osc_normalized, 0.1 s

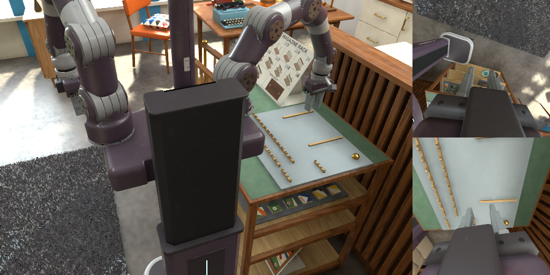R 187 -605 180, 1 1 -100, 12 -99 -1, 38. L 307 274 299, 0 0 -100, 99 12 0, 34. Base. Camera -725 186 908, 74 -27 -62, -34 -94 -1

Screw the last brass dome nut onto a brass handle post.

[-0.112, -0.076, -0.051, -0.004, -0.003, -0.070, 0.20, 0.000, 0.000, 0.000, 0.000, 0.000, 0.000, 0.28, 0.000, 0.000, 0.000]
